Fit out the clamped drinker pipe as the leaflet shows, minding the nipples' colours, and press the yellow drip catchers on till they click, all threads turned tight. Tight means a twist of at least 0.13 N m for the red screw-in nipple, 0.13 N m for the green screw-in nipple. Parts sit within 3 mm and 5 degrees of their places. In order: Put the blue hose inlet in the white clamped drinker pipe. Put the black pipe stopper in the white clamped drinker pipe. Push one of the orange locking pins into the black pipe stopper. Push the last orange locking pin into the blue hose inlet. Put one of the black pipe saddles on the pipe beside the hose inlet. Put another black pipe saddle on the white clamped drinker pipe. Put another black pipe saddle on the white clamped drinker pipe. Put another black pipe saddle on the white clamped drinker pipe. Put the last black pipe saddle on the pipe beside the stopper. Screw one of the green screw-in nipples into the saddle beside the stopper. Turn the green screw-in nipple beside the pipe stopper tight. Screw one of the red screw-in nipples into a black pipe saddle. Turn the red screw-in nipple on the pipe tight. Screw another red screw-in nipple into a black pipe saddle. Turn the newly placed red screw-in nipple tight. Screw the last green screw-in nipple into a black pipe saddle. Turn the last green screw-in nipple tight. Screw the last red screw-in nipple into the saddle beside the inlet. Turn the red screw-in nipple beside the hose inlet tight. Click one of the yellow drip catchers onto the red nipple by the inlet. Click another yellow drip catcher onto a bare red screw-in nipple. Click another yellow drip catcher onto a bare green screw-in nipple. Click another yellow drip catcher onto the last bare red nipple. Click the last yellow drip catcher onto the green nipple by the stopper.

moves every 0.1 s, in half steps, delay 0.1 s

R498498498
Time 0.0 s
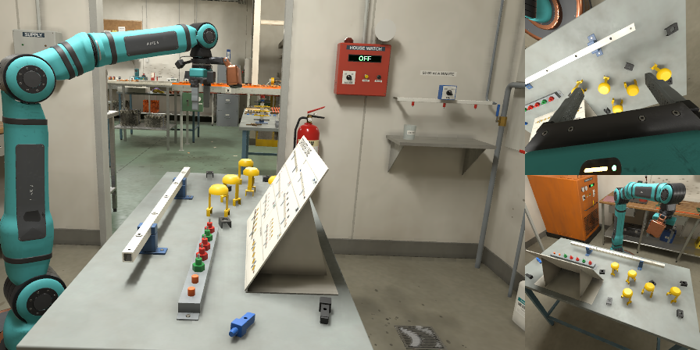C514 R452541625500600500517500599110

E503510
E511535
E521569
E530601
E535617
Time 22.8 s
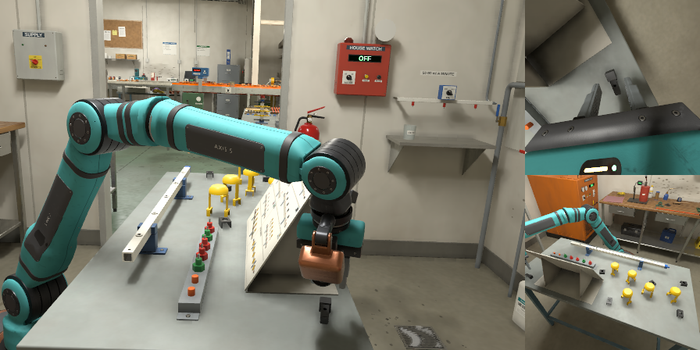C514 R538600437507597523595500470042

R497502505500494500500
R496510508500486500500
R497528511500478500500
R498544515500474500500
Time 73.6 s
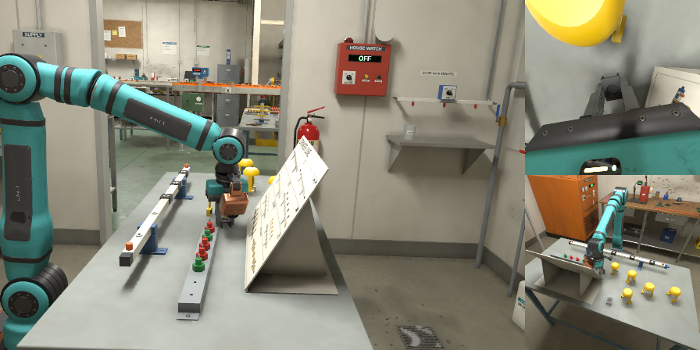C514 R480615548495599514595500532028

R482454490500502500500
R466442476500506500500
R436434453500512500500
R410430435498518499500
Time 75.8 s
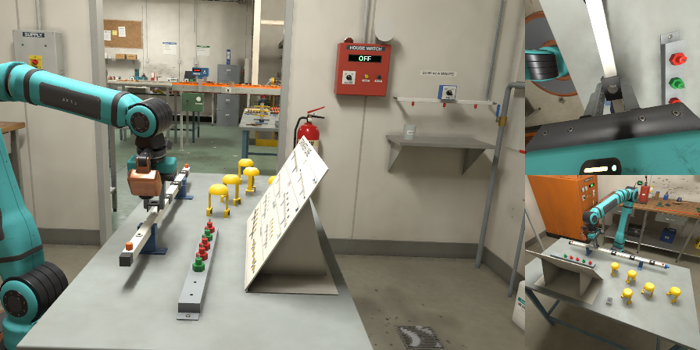C514 R438595517500599515600500501028

R498518500
R500518500
R498518500
R498520500
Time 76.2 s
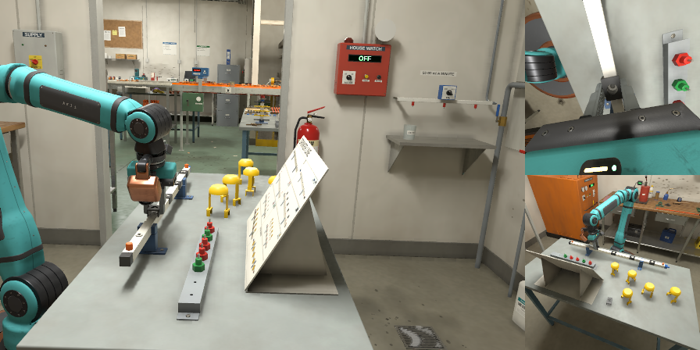C514 R438599517500599515600500501028

R498518500
R498514500
hold
hold
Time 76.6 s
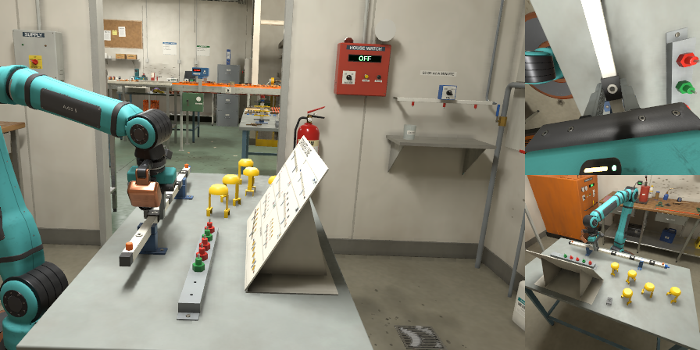C514 R438601517500599515600500501028

hold
R498500502502500498520
hold
hold
R498498500500500500500
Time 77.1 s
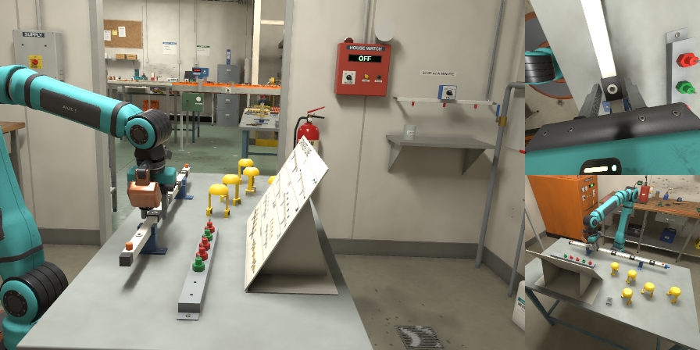C514 R438601517500599516600499501048

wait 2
R498490500
R498478498
R502466500500498500500
R506460508500494500500
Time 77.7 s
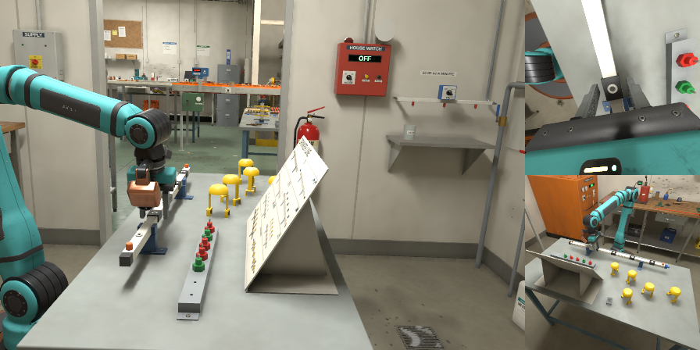C514 R438600517500599516600500501048

R516458528498486500500
R531460557496472500500
R551460588496454502500
R567464614494432504500
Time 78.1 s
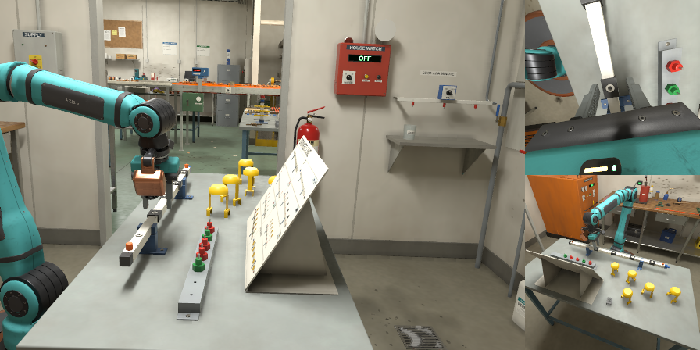C514 R442593524498599514599500514048

R584468629495414503500
R595474634497398505500
R604480633499388508500
R611488630502382513500
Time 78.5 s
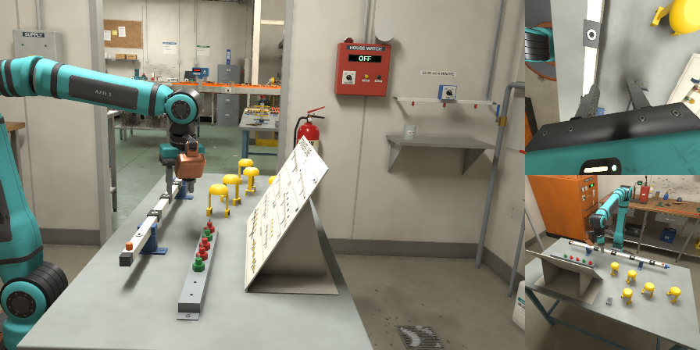C514 R457588545489599507579504561048

R619494623506380515500
R626502617509382516500
R633510607511390517500
R639520597512400517500
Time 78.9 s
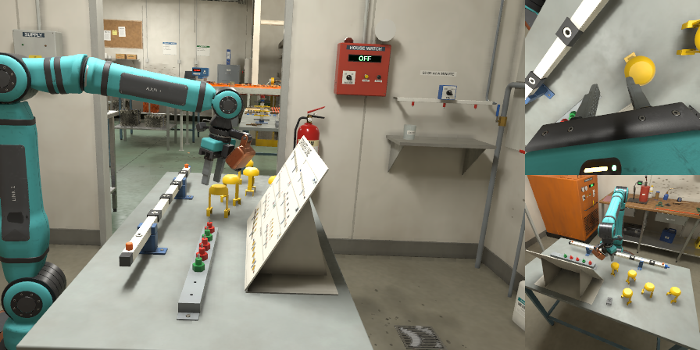C514 R474588562480598500532507595048

R645528585512418516500
R650536573511438513500
R653544560508460508500
R656554546
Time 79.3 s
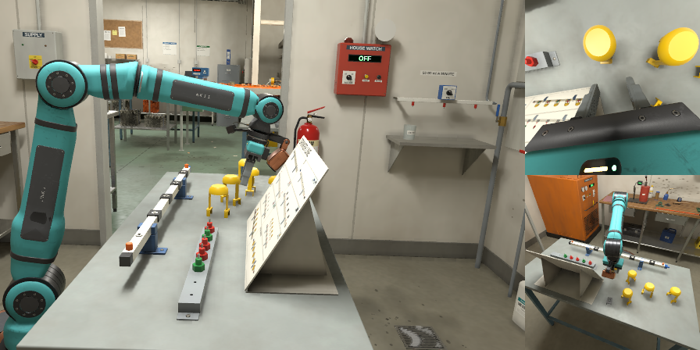C514 R498592576472596495487502599048

R653560532502492502500
R645562521
R622554512
R589540505
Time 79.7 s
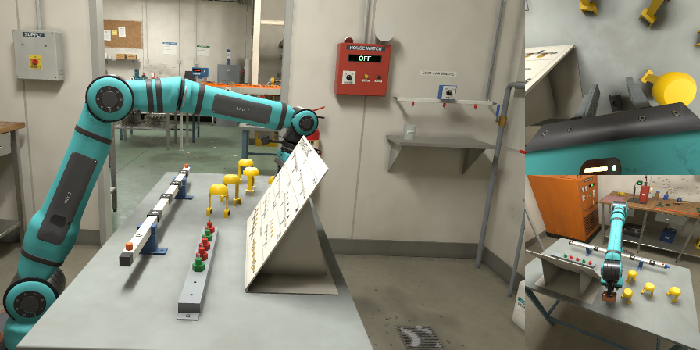C514 R525603582470595494481500598048

R555524503
hold
hold
R500498498
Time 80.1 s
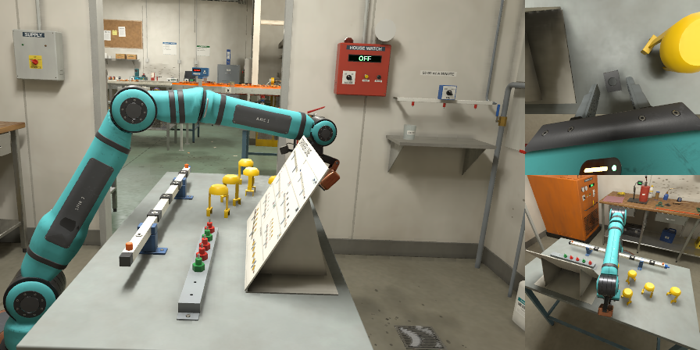C514 R532607582471595494481500598048

hold
hold
R498506498500502498500
R496516499
R492530498500504498500
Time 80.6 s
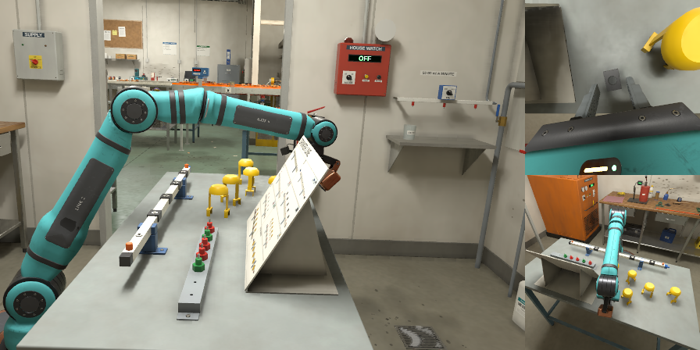C514 R532608582471596494481500598048

R488538498
R487536495
R489528496
hold
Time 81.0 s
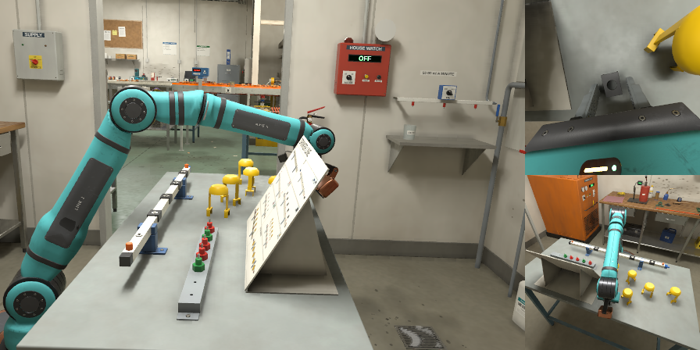C514 R531614582471596495483500598048

R496506499502500500460
R498500500502500500460
R498498498500500500460
R498498498500500500472
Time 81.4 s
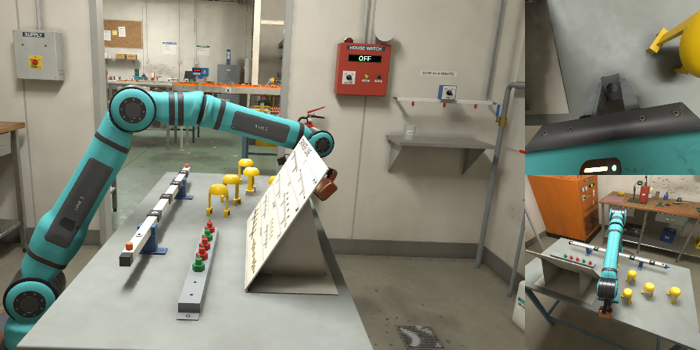C514 R531615582471596495483500598028

R498496498
R498484500
R494472501500498500500
R477454504500494498500
R456444506500488498500
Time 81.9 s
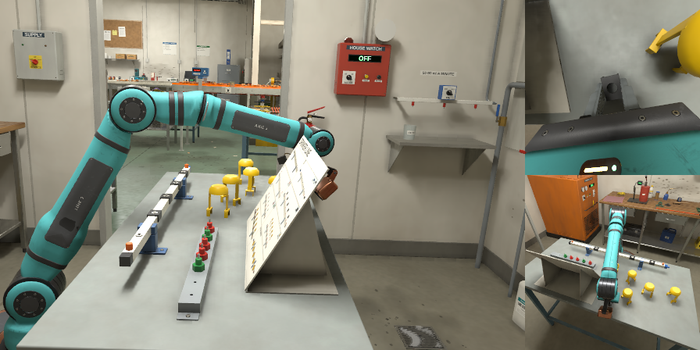C514 R530613582471596495482500598028

R421430499503478496500
R390424488503468495500
R367424463506456493500
R357432438504448493500
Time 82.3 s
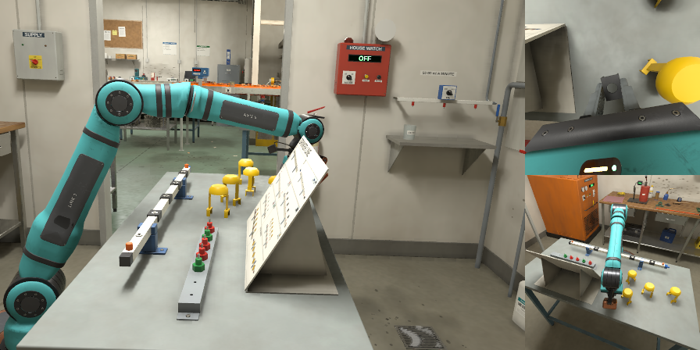C514 R515601581475597492467499594028

R359444414504440495500
R365454394502434495500
R374462381500430496500
R380470370499426497500
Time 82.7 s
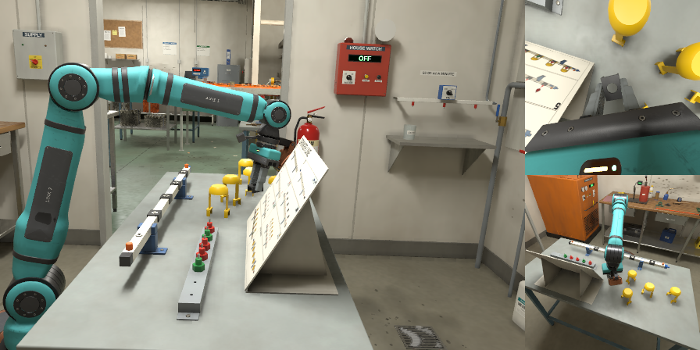C514 R496594568481597487440499580028

R388478362497426497500
R393482356496426499500
R398488351494428499500
R403490349494432501500
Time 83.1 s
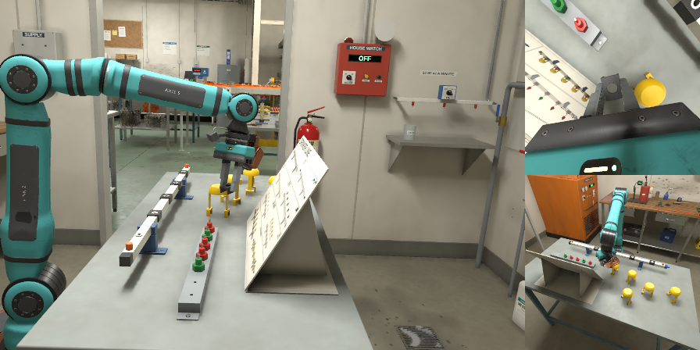C514 R478590546490598481413500549028

R407496347492436502500
R412498345491442504500
R413502344490450503500
R415504341491458504500
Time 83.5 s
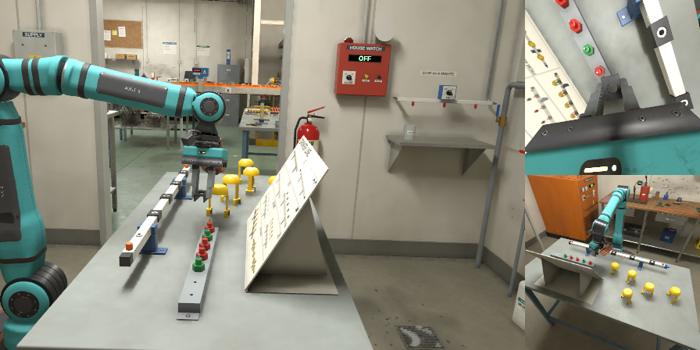C514 R461590518497597474401500512028

R415508341494472501500
R415510343496484500500
R418512353
R423514369
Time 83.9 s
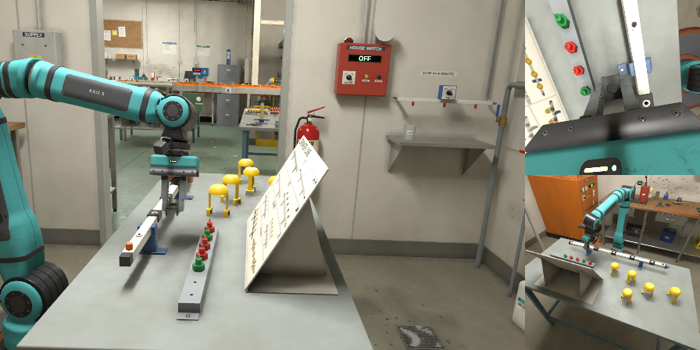C514 R449592496501596472400500499028

R438512399
R451508431
R471504461
hold
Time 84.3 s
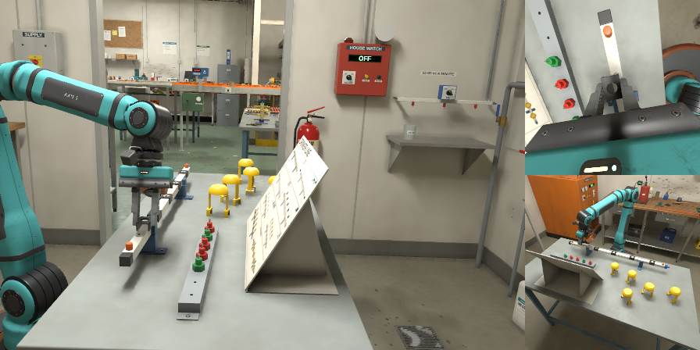C514 R439594480501596472400500498028

hold
hold
hold
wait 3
R498498502
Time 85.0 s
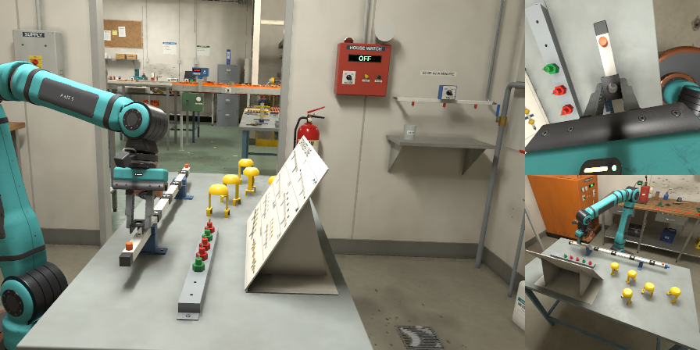C514 R438594479500596471400500499028

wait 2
R498506502
R500514500
R500520500
R498520500
R498518500
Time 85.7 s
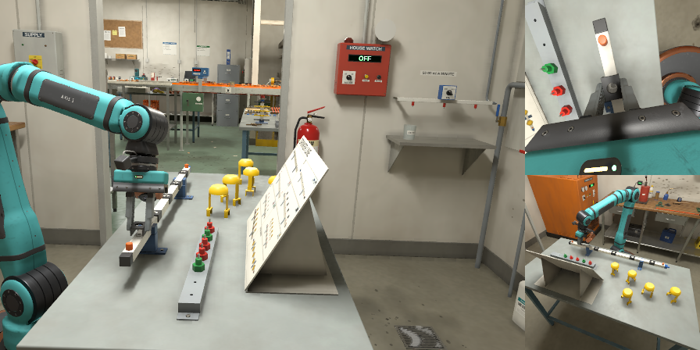C514 R439596479500596471400500499028

R498518502
R498520500
R498520502
R498514500
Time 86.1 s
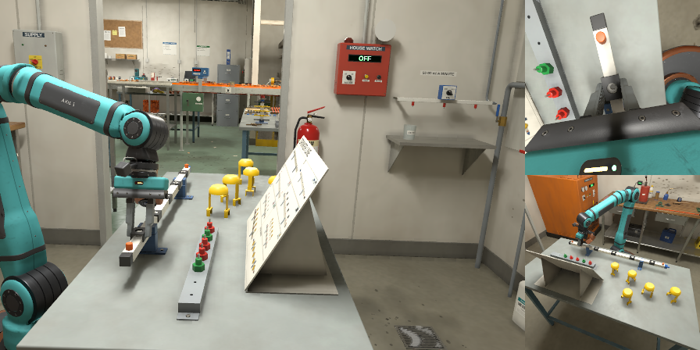C514 R439600479500596471400500499028

hold
hold
R498500500500500500520
hold
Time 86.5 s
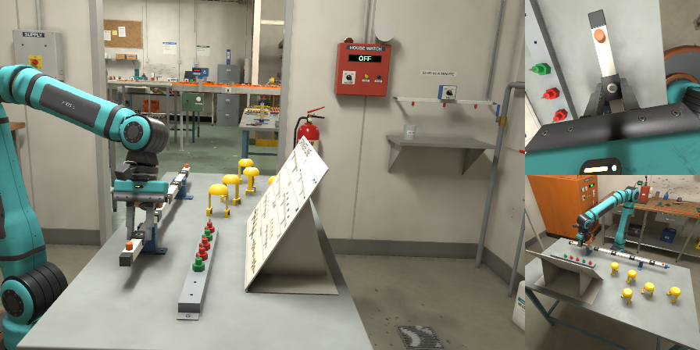C514 R438601479500596471400500499032

hold
hold
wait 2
R500496502
R500484506
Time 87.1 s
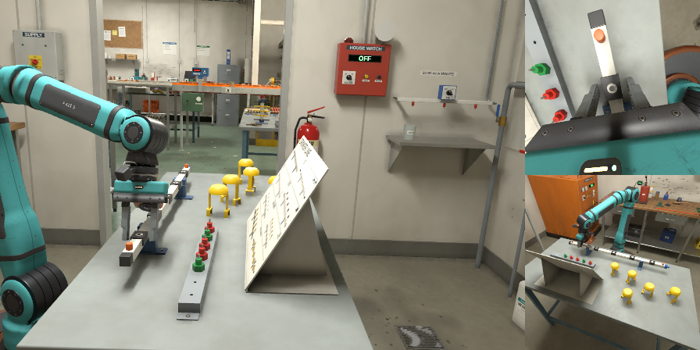C514 R438601479500596471400500499048

R500470508
R506456510502496502500
R520450504504492502488
R550456489512480506500
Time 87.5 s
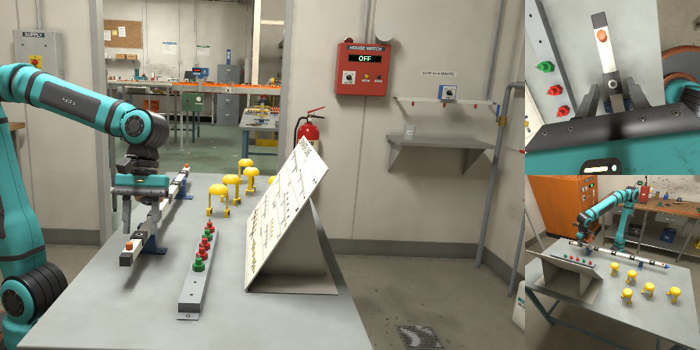C514 R440596480500596472400499497038

R583470470518468509500
R615488450528452509500
R635504437533440509500
R635518434535440508500
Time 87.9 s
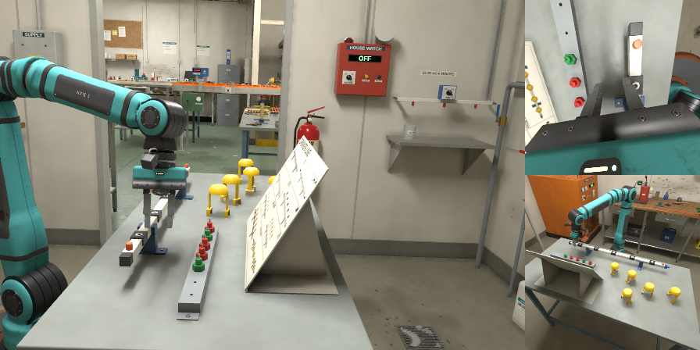C514 R459593473500599487405496470036

R622528439530446506500
R587534455521462501500
R554532472513476500500
R524522488
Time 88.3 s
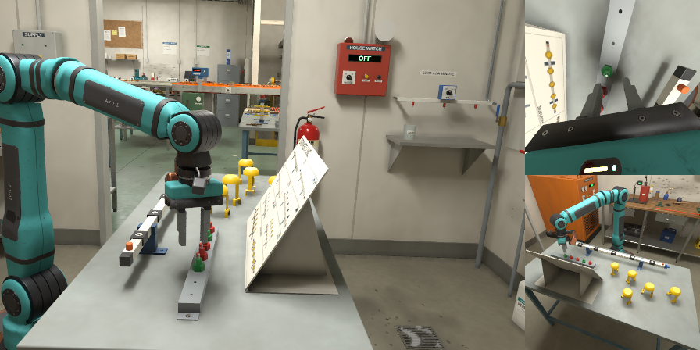C514 R472598466499600499413499451036

hold
R502502501
hold
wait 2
R499508502
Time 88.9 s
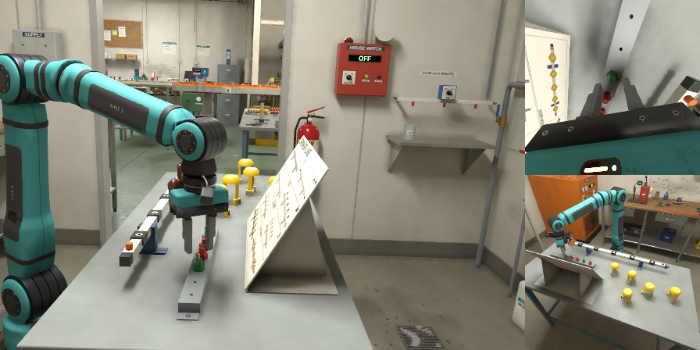C514 R474599465500600500414500449036

R499522502
R499540502
R497550501
R497548501
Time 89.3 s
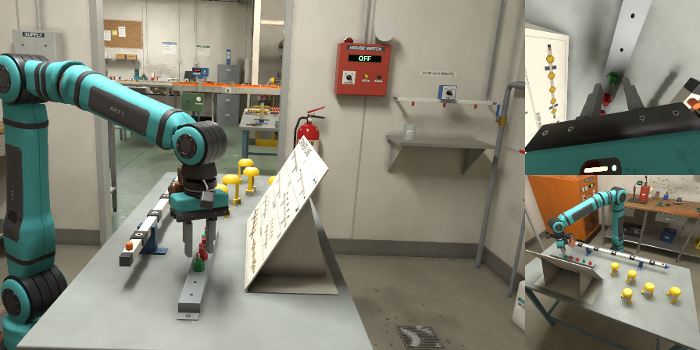C514 R474603465500600500414500449036

R497538501
R499522502
R499510502498498499464
hold
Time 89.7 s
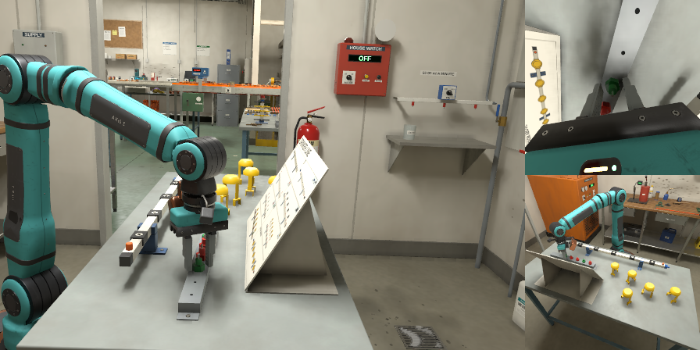C514 R474610465500600500414500449030

hold
hold
R499494502
R499484502
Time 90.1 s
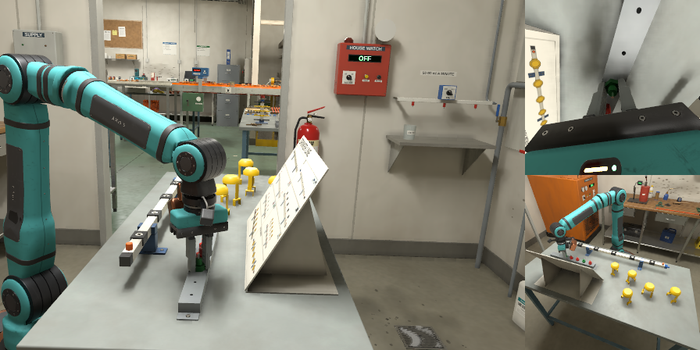C514 R474610465500600500414500448022

R496470502
R487450506
R472438511500496500500
R441428525500492500500
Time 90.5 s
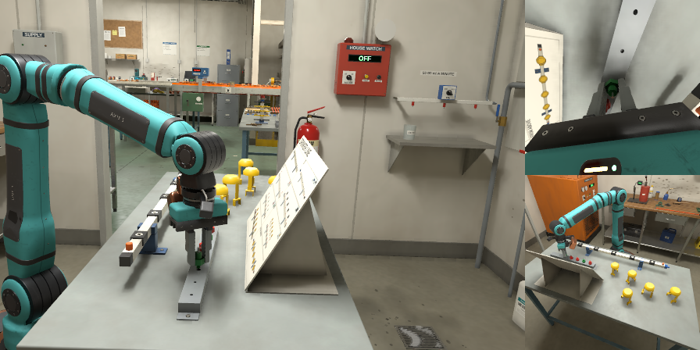C514 R472604466500600500415500448022

R407426537500486500500
R377430550500480500500
R362440558500478500500
R366456556500480500500
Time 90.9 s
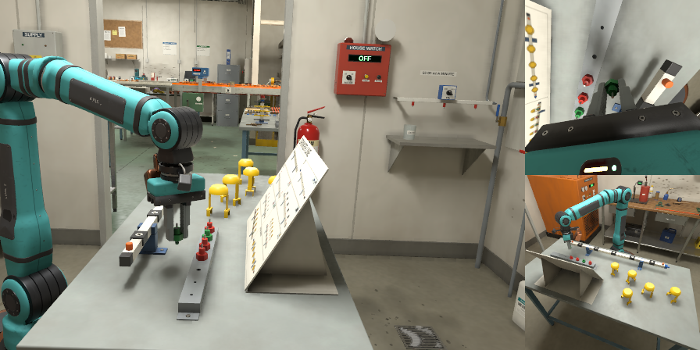C514 R453592473501600500421500439022

R383476550502484501500
R415496537502490501500
R447510523502494501500
R472512511
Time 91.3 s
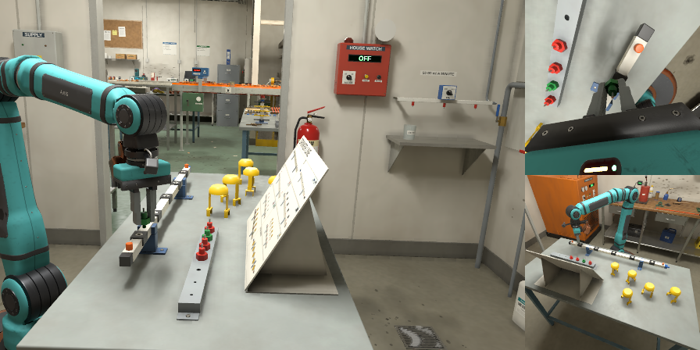C514 R440591479501600500424501435022

hold
hold
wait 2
R499504502
R499512502
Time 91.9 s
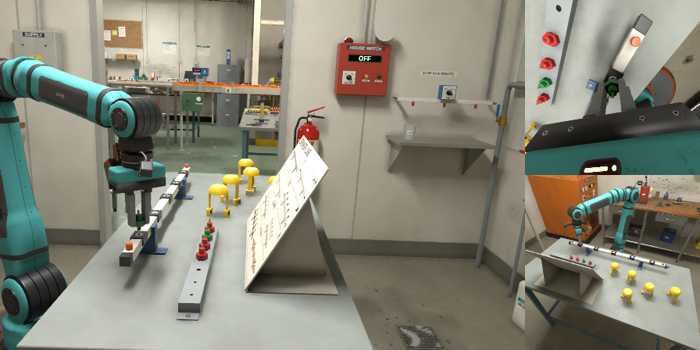C514 R438592479500600500425500434022

R499516502
R497518500
R497516500
R497516500500504500500
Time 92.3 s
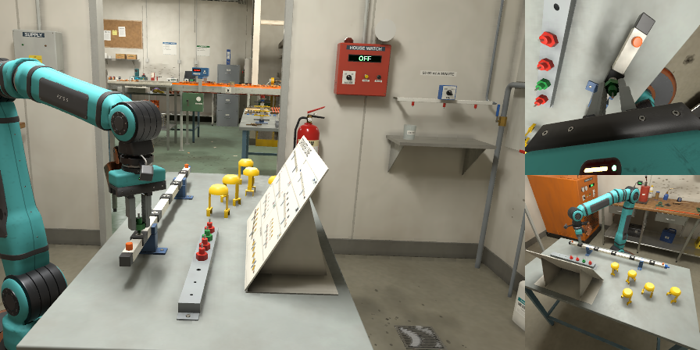C514 R439594479500600500425500434022

R499510502500528500500
R499504502500558500500
R497502500498596499500
R497502501500622500500
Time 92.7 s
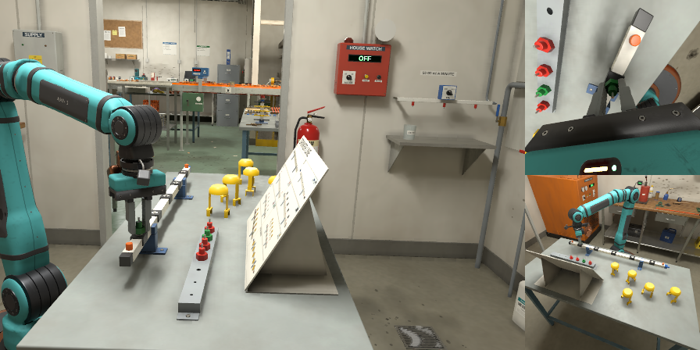C514 R438596479500600500411500455022

R497502501500638500500
R498502501500644500500
R498502502500646500500
R496502502500648500500
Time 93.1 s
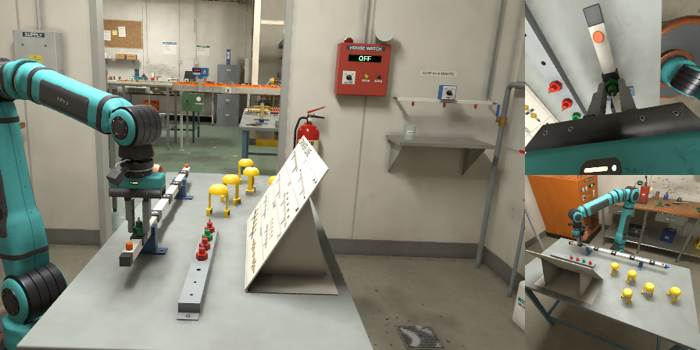C514 R438596479500600500405500531022

R496502501500648500500
R497502502500648500500
R497500503500648500500
R498500503500648500500
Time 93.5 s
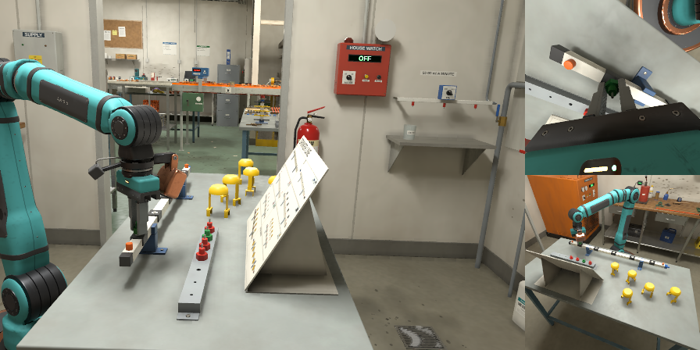C514 R438596479500600500449500586022

R496500503500648500500
R497500503500648500500
R498500502500648500500
R498500502500648500500
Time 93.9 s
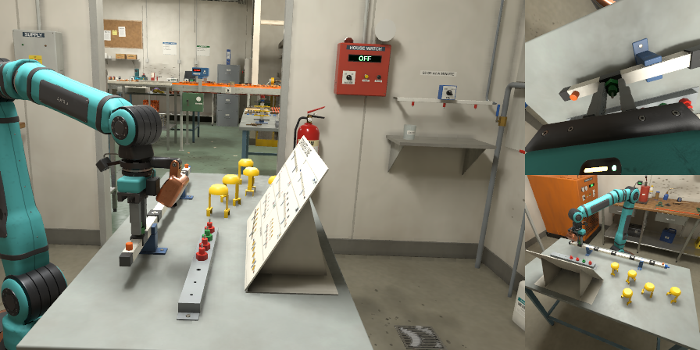C514 R438596480500600500528500596022

R499500503500648500500
R499500503500648500500
R499500501500648500500
R499500502500648500500
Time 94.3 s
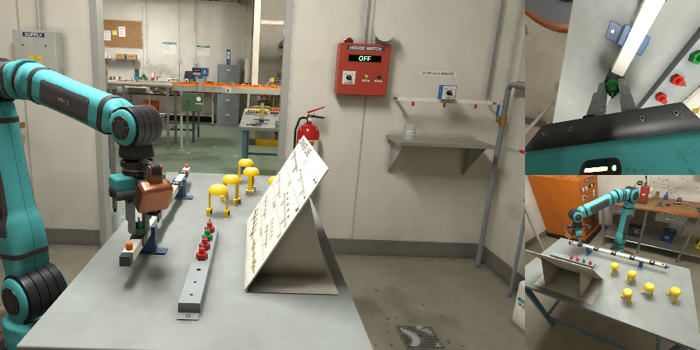C514 R438596480500600500589500545022

R499500502500646500500
R500500502500646500500
R500500502500648500500
R500500502502648500500
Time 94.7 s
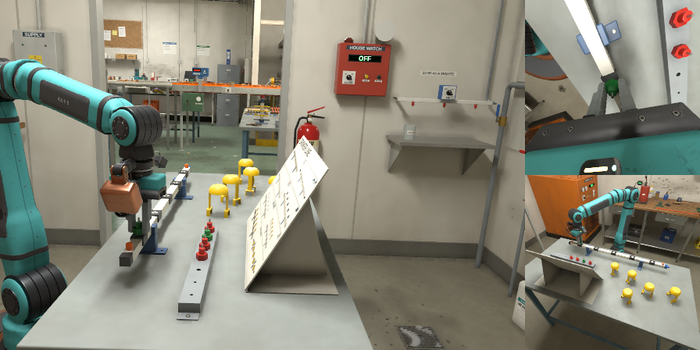C514 R438596480500600500594500466022

R500500500502648499500
R500500500500648500500
R500500500500646500500
R500500500500634500500
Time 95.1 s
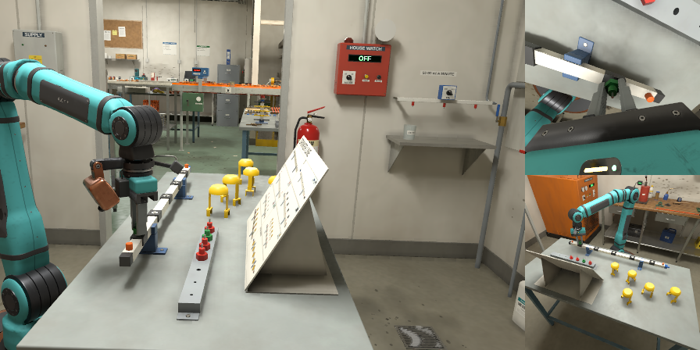C514 R439596480500600500539500408022

R500500500501616498500
R498500500500580498500
R498500500500546498500
hold
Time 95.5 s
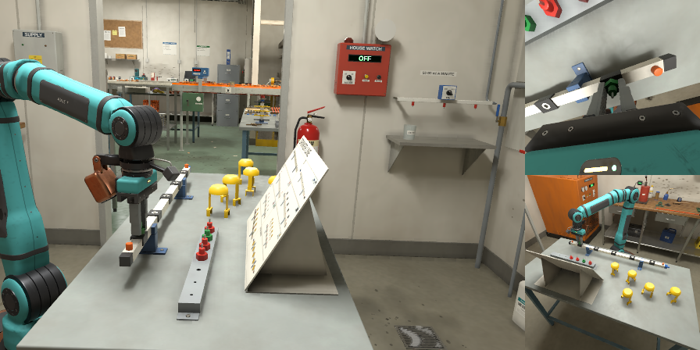C514 R439596479500600500480500402022

R498500500500506500500
hold
hold
R500500500500500500510
hold
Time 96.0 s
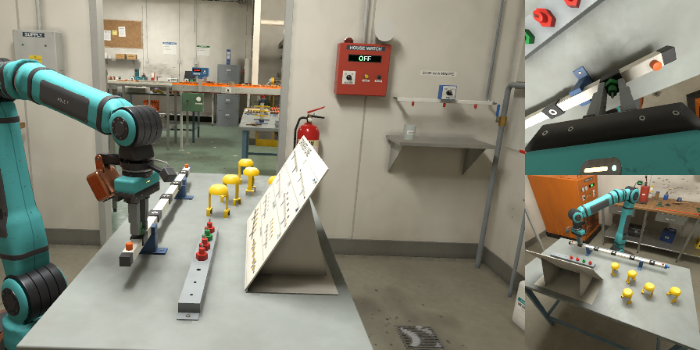C514 R439596479500600500475500403023

hold
hold
R496496501500490498500
R497498503500464500500
